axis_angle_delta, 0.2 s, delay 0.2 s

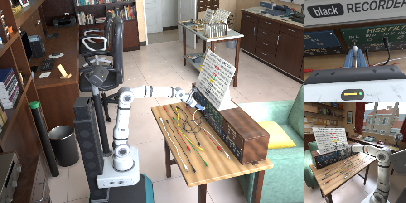R 660 128 880, 74 13 -66, 17 -99 0, 11. Camera 257 -1567 1862, 3 88 -47, 100 -7 -7

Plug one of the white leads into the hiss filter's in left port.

position: 1.7 0.3 0.0; rotation: -0.22 0.93 -0.28 0.2; gripper: 0.0
